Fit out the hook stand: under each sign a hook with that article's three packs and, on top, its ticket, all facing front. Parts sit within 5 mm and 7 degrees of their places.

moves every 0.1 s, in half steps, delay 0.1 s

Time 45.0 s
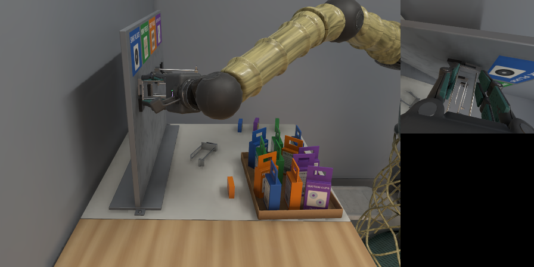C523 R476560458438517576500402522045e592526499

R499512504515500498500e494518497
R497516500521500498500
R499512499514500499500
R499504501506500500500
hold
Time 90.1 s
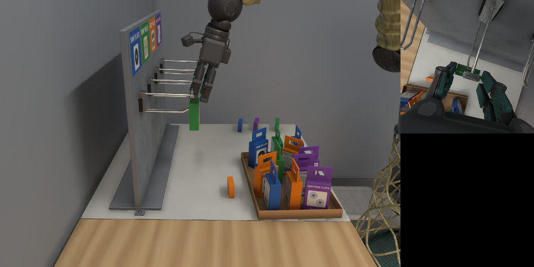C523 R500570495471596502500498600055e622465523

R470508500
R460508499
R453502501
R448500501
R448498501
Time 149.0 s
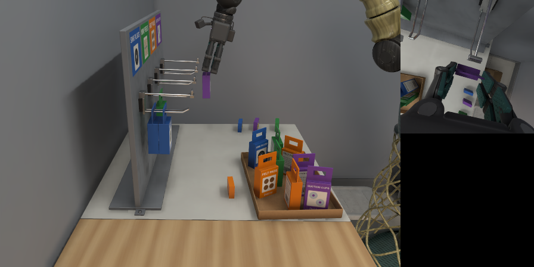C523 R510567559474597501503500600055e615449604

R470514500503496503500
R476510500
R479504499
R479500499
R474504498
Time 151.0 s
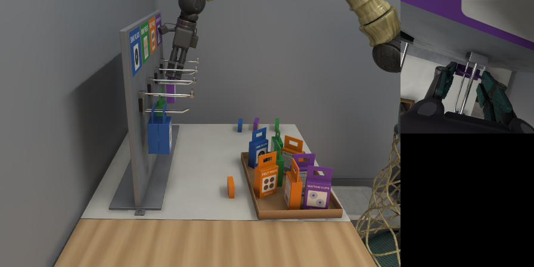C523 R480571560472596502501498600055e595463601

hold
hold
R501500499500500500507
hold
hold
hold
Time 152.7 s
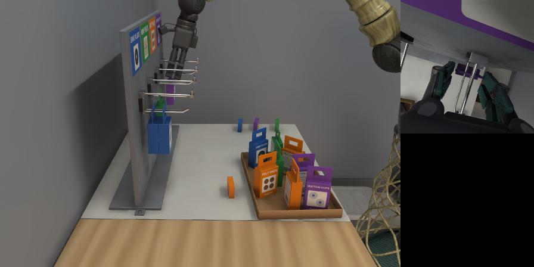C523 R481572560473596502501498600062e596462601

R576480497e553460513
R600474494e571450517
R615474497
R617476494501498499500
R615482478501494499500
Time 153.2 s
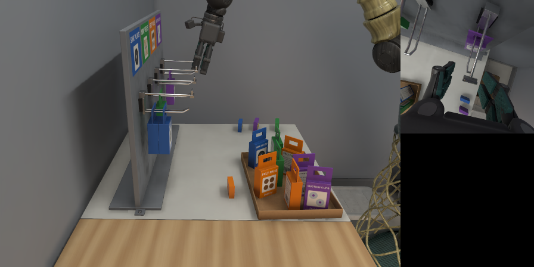C523 R508566558472596502500498600062e616449603

R610492460500488497500e567464504
R598506438500482497500e543478501
R583518422500476497500
R571526408500472497500
R567528401497470497500
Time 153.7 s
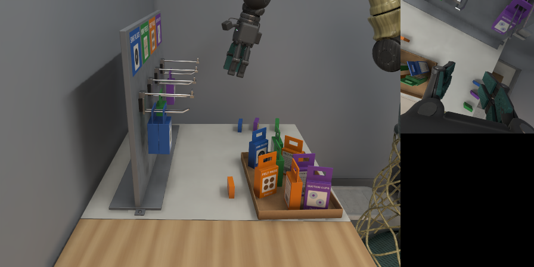C523 R533568541472596497482498598062e627443599

R567528398497468497500e486504477
R565528402499468499500e483506474
R564530401499468499500
R565530400497470497500
R565530400498470496500
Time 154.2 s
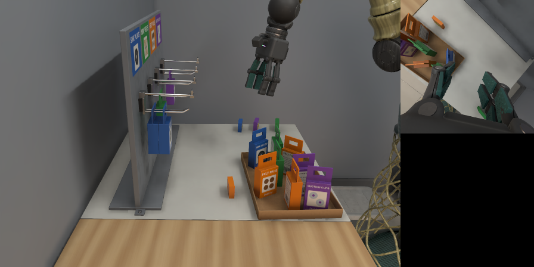C523 R551576514476596489454499589062e624443590

R565528400499468499500e476514456
R561528404499470499500
R556526413499472499500
R549526426497476497500
R537524442497482497500
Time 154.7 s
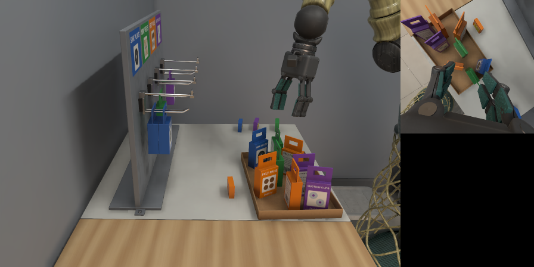C523 R566584490480597483433499574062e620446576

R521524465499488499500
R508524486
R503514494
R501504499
hold
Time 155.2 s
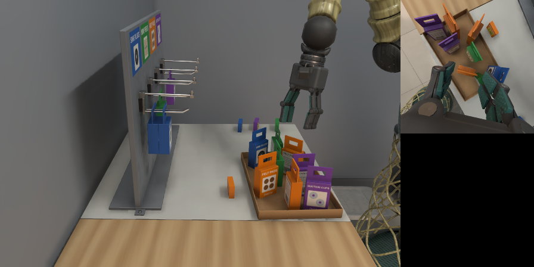C523 R569589485482597482429500571062e618448571

hold
hold
R500512503
R502526504500498500500
R502536504
R500538503
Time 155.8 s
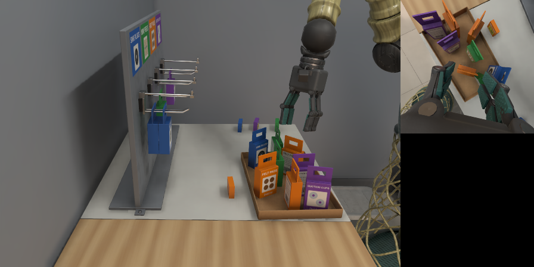C523 R569592486482597481429500570062e616449568

R500538503499500501500
R501536501
R501532499e487512482
R501526499e485512486
R500516500e495506490
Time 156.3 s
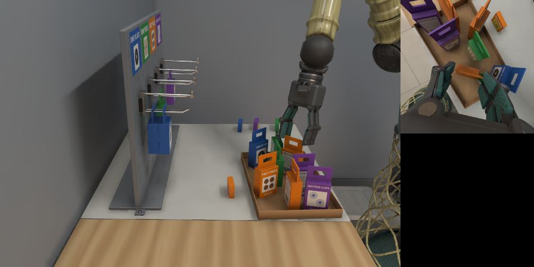C523 R569602486481596481429500570062e613453562

R500504500e501502496
hold
R500498500500500500491
hold
hold
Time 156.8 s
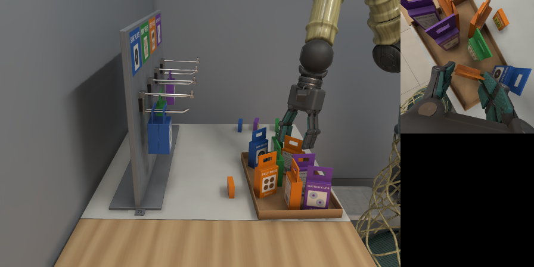C523 R569603486481596481429500570056e613453561

hold
hold
hold
R500478500
R500450500
R501416501
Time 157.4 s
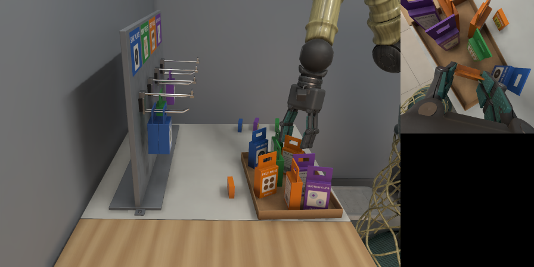C523 R569600486481596481429500570055e615451566

R500392500
R499380501
R493380505500502500500
R475402518500512500500
R455432534501522499500e513490545
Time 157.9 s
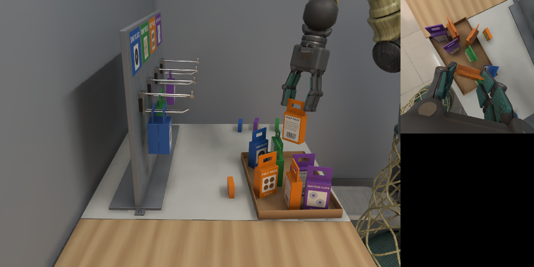C523 R568571487481596481430500571055e623444586

R427468553501534499500
R408494570500542500500
R403504576500546500500
R403506576501548501500e494504486
R398508578501548501500
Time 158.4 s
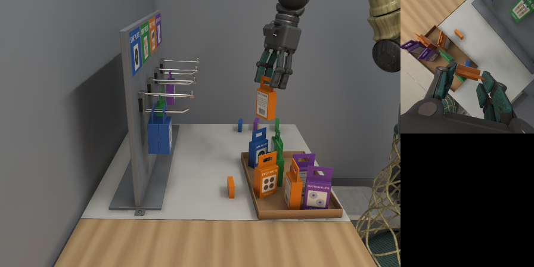C523 R546565505477597489460501591055e623444588

R398508578501548501500
R401508572503544500500
R408506562503538500500
R415506545501528501500e465520482
R426504527502516504500e464520489
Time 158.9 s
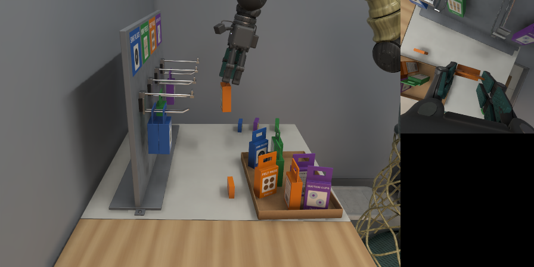C523 R520566524476597499498500600055e615448584

R445502512503508503500
R465500503501502501500
hold
R497498500
hold
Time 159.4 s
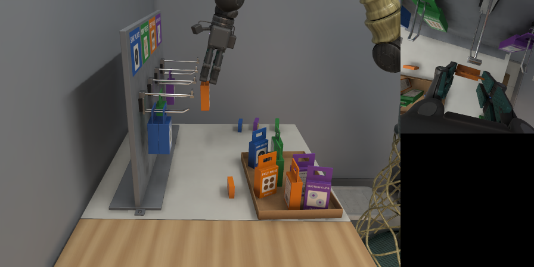C523 R509567527475597501503500600055e610451583

hold
hold
hold
R490508499500498503500
R477516498499496504500
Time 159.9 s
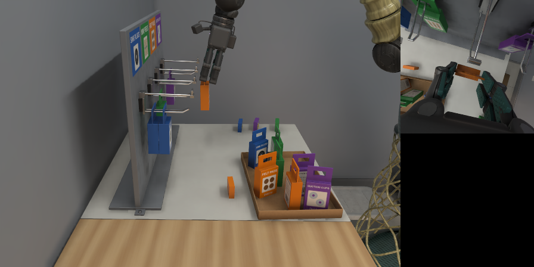C523 R509567527474597501503500600055e610452583

R473518497
R476510500
R479502499501500501500
R479502499
R474504498
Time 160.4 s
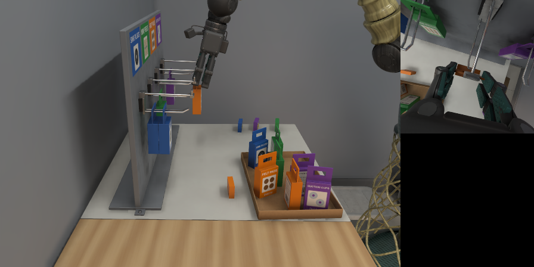C523 R502570526473596501501500600055e605455581

R467508500
R460506502
R453502501
R449500499
R449500499
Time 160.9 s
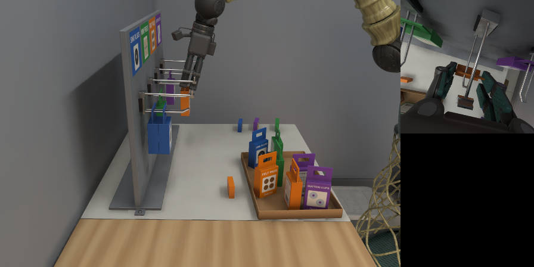C523 R492571527473596501501500600055e599460581

R449498499
R452496499e469528504
R467500500e476522505
R485504502e490510502
Re499502499
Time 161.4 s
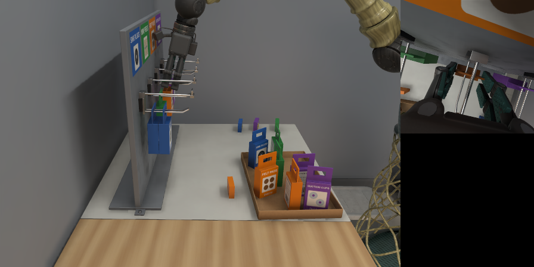C523 R479572527473596501502500600055e590467580

hold
hold
hold
R501500499500500500507
R501500499
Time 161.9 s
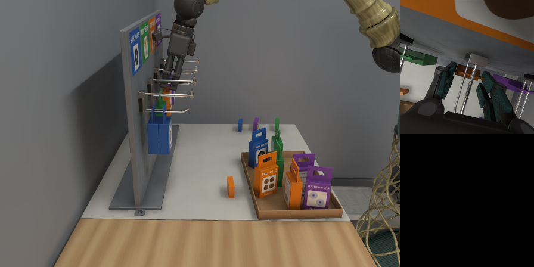C523 R479572527472596501501500600055e590467580

hold
hold
hold
hold
hold
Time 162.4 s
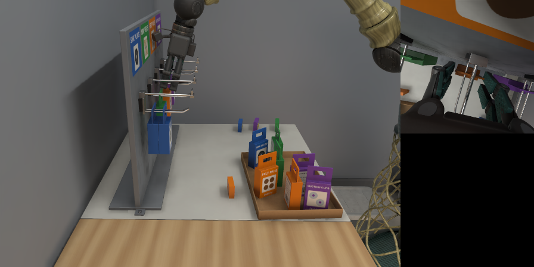C523 R479572527472596501501500600062e590467580

hold
R521494498
R545490498
R578480498
R603476497
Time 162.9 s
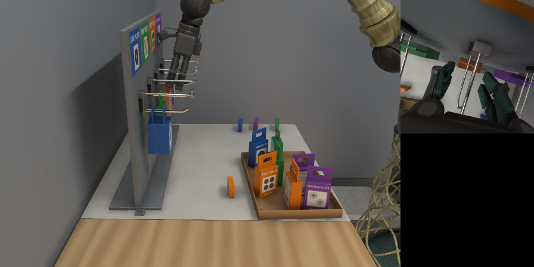C523 R488570526472596501501500600062e597461581

R617474497500498500500
R619476495499496499500e579444521
R610482493500484497500e564458537
R597490489501468499500e543472553
R573502483501446499500e507494575
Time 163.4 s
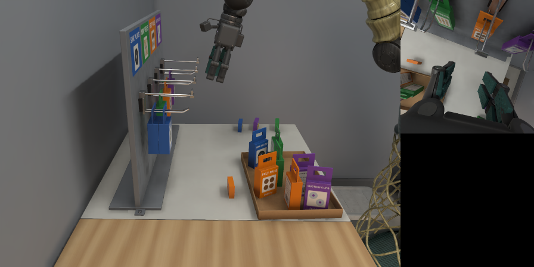C523 R518565524472596497489500599062e616448588

R553512478500430497500e473518595
R537520477501422496500e448540604
R533522476500416497500
R532520475500416497500
R532520475500416497500
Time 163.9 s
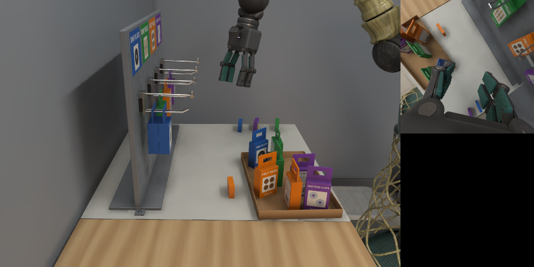C523 R530569518482596480425499566062e604458613

R532520475499416499500
R530522476499418499500e430584564
R532520477500418497500
R530520476500418497500
R532520475499416499500
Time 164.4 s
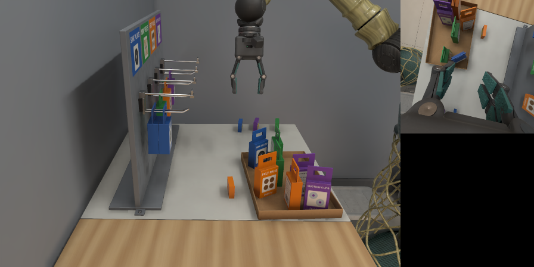C523 R538575511502597474400500492062e587478627

R533520476499418499500
R532520477499418499500e453556489
R532520477500418500500e457550479
R534520477500416500500
R533518476500416500500
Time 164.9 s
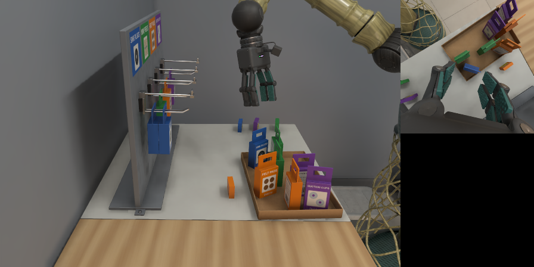C523 R547581505520597483436500423062e575492623

R530518479500422500500
R529518480499428499500
R523518483499440499500
R516518488500456500500e483518471
R510520493500474500500
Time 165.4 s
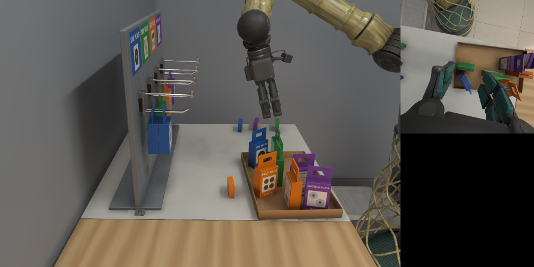C523 R554586500526597498492500400062e569498613

R506522497500488500500
R503516500
R501506499500500500500
hold
hold
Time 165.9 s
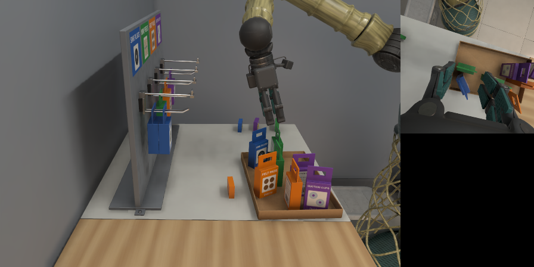C523 R554589499526597499498500400062e567499611

hold
R504512501
R507524501
R507532501
R504536501499498501500
R503538500
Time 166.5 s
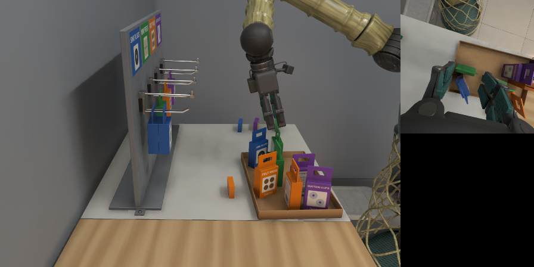C523 R555595500526597499498500400062e566501611

R503534500
R501530499
R501526499
R500514500
R500504500
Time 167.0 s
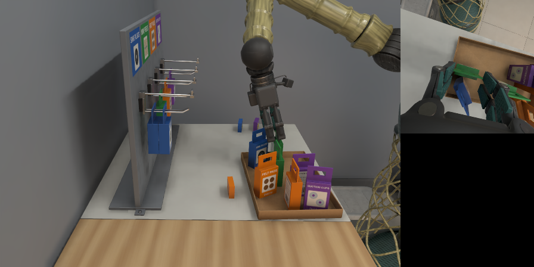C523 R556603500525597499499499400062e565503609

hold
R503498500500500500491
hold
hold
R500500500
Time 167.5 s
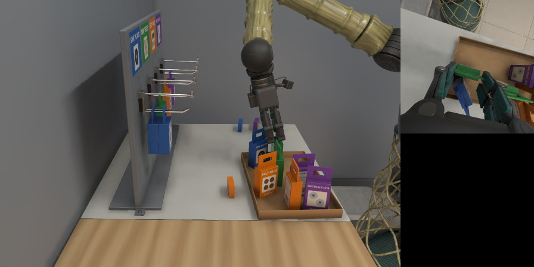C523 R556603500525597499499499400055e565503609

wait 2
R501478499e502498507
R501452499500502500500
R501426499500512500500
R506410497500528500500
R510412493500548500500
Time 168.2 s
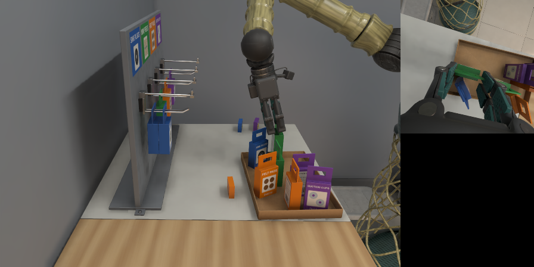C523 R556591500525597497492499400055e569498613

R511428491500566500500e532456527
R508440491501576499500e535454527
R502446491501582499500e542448522
R497450492501586501500e549442515
R491454492501584501500
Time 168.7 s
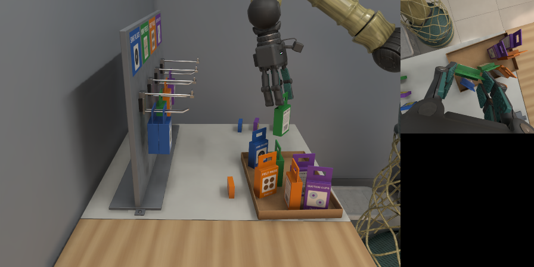C523 R557573498518597482431499428055e580484619

R483460492500584500500
R476466491500584500500
R469472493500584500500
R461476492500586500500
R456482492501584501500e560434441
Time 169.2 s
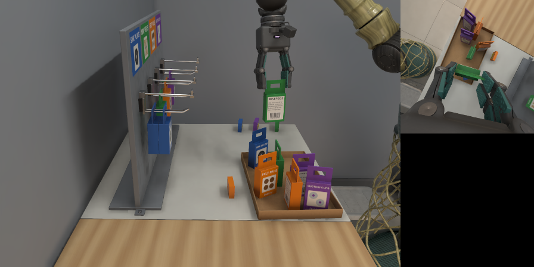C523 R551564496500596474400500501055e596465613

R450486492501584501500
R443494494501586501500
R437498494501586501500
R432506494501584501500
R423512495501582501500e529484383
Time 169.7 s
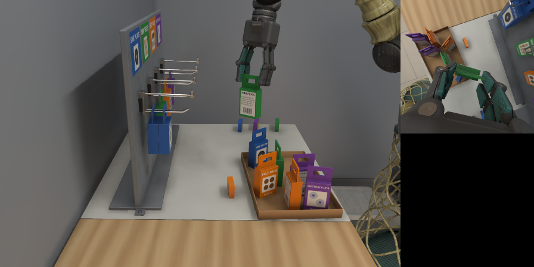C523 R535562494482597482432500573055e610451587

R419516496501582501500e516500382
R421520495501576501500
R429520494500564503500
R440516497500548503500
R455510502500528500500
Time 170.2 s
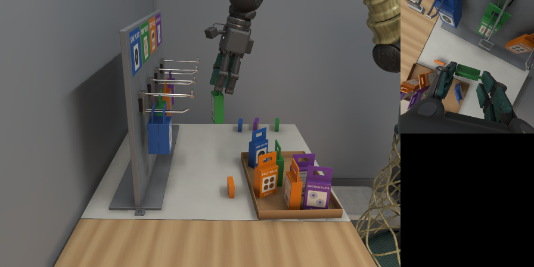C523 R514566494474597498494500600055e610455560

R466506501500512500500
R483502501
hold
hold
hold
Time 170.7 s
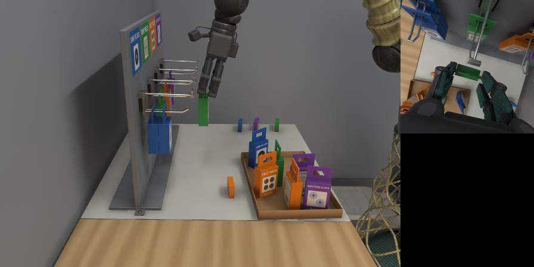C523 R508567494474597500503500600055e608457558

hold
R500500500
hold
R494504500501498501500
R483512498503496503500
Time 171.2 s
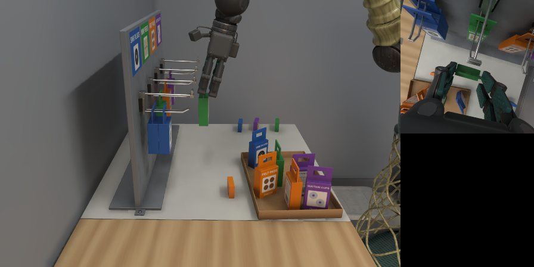C523 R507567494474597501503500600055e608457557

R477516498503498503500
R476514500
R477508501500500503500
R477502501
R476502500
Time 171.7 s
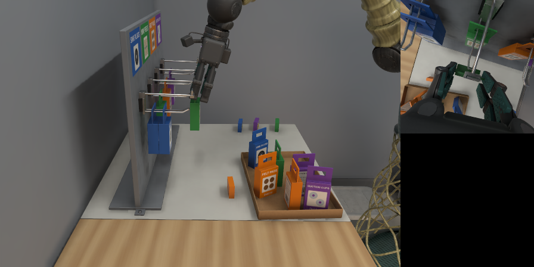C523 R501570494472596502502499600055e604461555

R473506500
R465508500
R459506500
R455500499
R453498501
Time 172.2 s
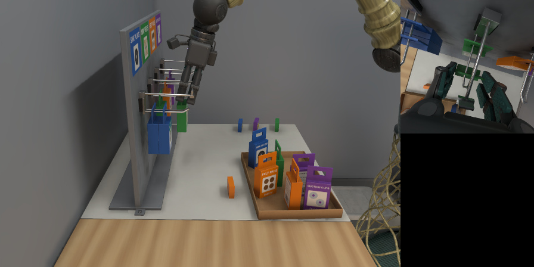C523 R491572494472596502502499600055e597467554

R462500500
R479504499e482516505
R493502499e489508506
Re497502503
hold
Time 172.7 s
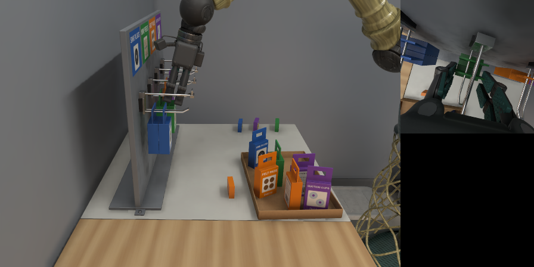C523 R485572494472596502502499600055e593471555

hold
R500500500
hold
R500500500500500500507
hold
hold
